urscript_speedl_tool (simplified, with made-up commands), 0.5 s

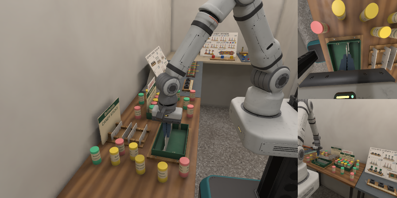R 57 463 591, 0 100 4, -96 -1 27, 2. Base. Camera 569, -2 45 89, 100 4 0

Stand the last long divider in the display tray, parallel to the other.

speedl(in_tool([0.000, -0.061, 0.026, 0.02, -0.01, 0.00]), a=5)
rq_move(254)
set_base([0.000, 0.000, 0.000])
